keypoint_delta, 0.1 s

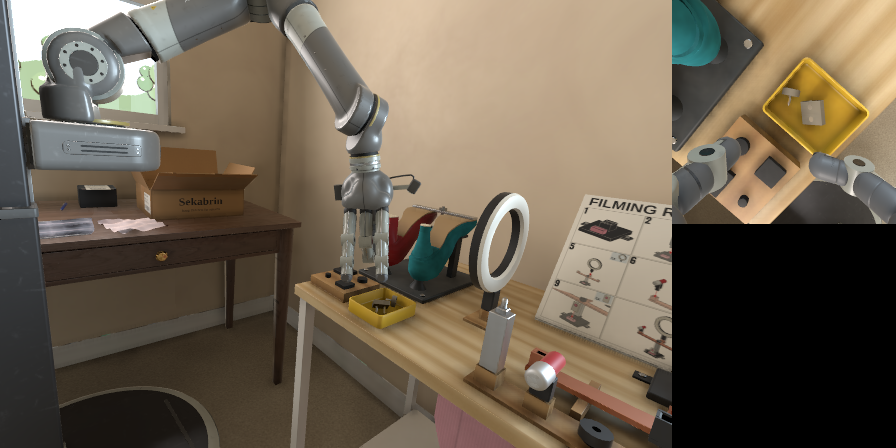R 93 202 649, 19 98 5, -21 9 -97, 58, tips 0 -51 175, 30 124 157, 0 30 160, -30 124 157. Base. Camera 312, 2 22 98, 100 -8 0

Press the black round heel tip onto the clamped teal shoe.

R501501509497502477490499513t500512486i500499500m500495500r500499500 B500500500
